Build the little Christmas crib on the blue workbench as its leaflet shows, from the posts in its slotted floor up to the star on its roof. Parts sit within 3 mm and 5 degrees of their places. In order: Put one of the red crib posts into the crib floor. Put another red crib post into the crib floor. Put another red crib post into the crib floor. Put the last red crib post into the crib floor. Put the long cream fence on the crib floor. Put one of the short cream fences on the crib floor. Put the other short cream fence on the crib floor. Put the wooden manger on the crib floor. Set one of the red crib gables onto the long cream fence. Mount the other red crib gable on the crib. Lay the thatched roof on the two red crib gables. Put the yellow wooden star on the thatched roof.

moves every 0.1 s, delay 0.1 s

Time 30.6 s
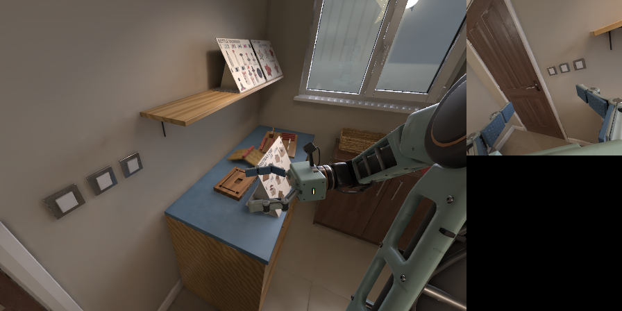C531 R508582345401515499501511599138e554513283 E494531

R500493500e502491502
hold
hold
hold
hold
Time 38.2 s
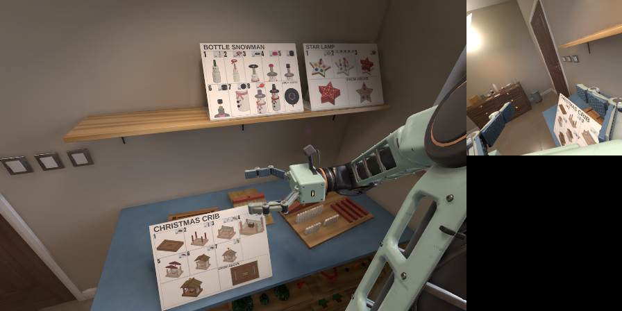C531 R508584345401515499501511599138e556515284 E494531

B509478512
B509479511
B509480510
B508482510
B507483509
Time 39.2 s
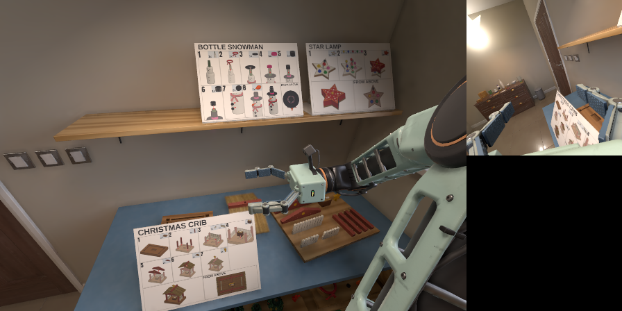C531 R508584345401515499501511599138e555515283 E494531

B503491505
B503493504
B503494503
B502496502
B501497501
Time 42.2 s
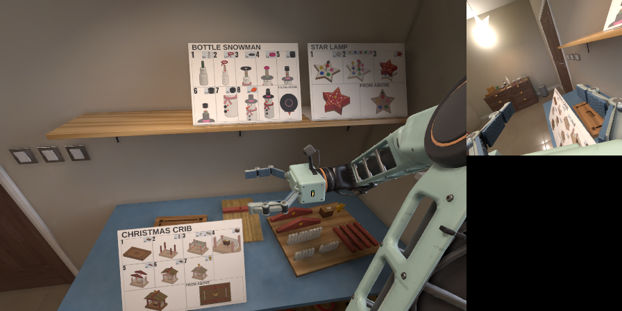C531 R508584345401515499501511599138e555515284 E494531

B504491505
B504492504
B503493503
B503494503
B502494503
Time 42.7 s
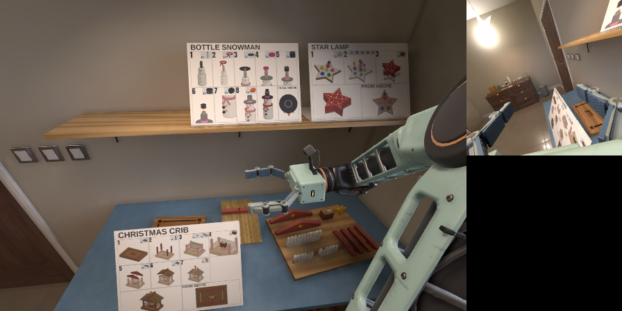C531 R508584345401515499501511599138e555515283 E494531

B502495503
B502495503
B502496502
B501497501
hold
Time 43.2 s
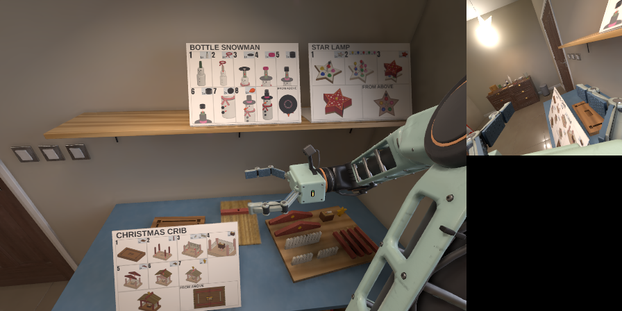C531 R508584345401515499501511599138e555515283 E494531

B501499501
hold
hold
hold
hold
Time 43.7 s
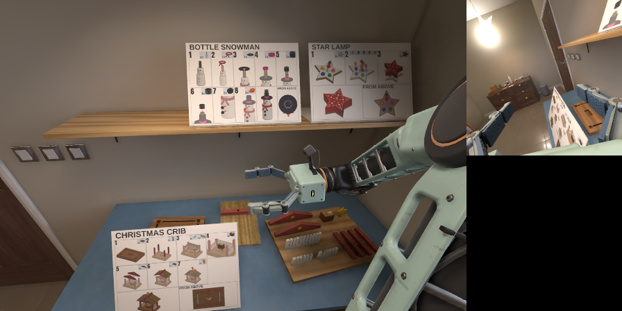C531 R508584345401515499501511599138e555515283 E494531

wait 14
E500501
E495514
E485540
E475566
E471577
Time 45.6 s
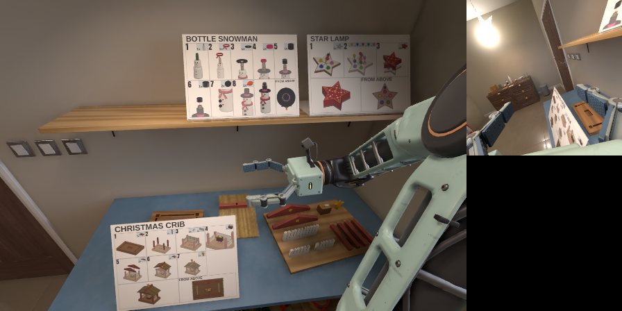C536 R504582346401515496497511599138e553513286 E492536

E475565
hold
hold
hold
hold
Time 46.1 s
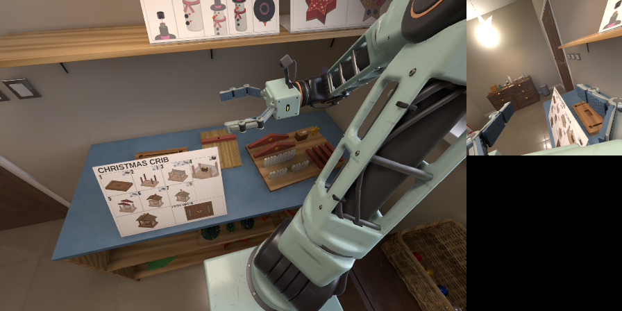C551 R492576348402515486487511599138e547507293 E486551

hold
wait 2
R513503504503497498460
R526507509508494496460
R538518514512491494460
R545528517516488491460
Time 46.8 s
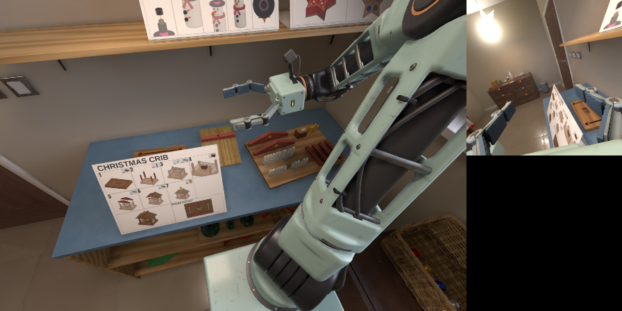C551 R499579350404521481481504598123e552510298 E486551

R549534519518486490460
R551536520519486490460
R550536520519486490460
R550535520519486489460
R551535520519486488468
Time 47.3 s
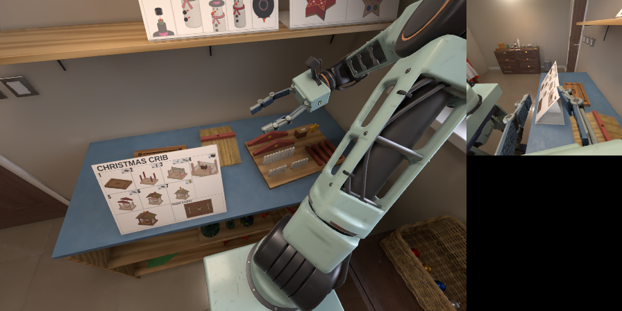C551 R526597361416545469455477587051e563522311 E486551

R551536520519486489500e516520514
R551536520519486489500e516519513
R552536521519485489500e513518511
R551536521520485489500
R550536521520486489500
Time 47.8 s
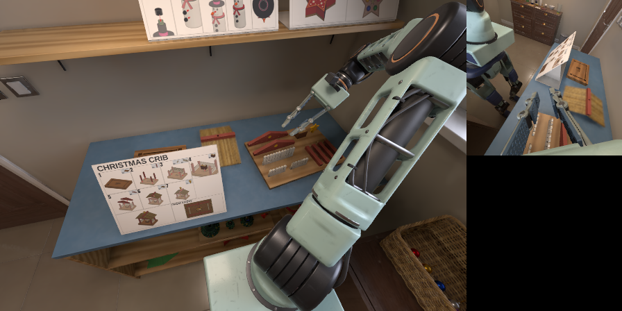C551 R554616372436571469429462560026e571533318 E486551

R551535521519486489500
R552535521519486488500
R552535521520486488500
R551534522520486489500
R552535522520485489500
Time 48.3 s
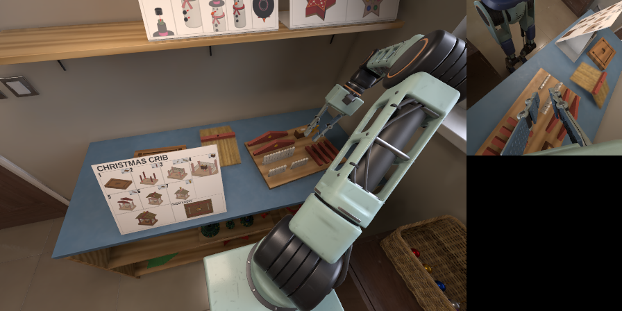C551 R582635383458589483411463525026e578541320 E486551

R552536522520485489500
R552535522520486488500
R552534522520486488500e521517492
R552534523520486489500
R551534522520486489500
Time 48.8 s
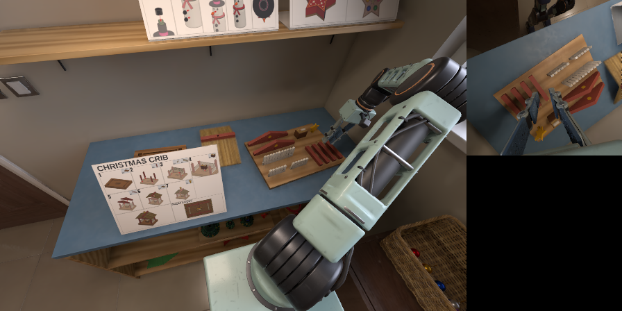C551 R610654395477597508403478488026e588552318 E486551

R548532521519487489500
R542528519517488490500
R529526515512492493500
R515522510508496496500
R505512506
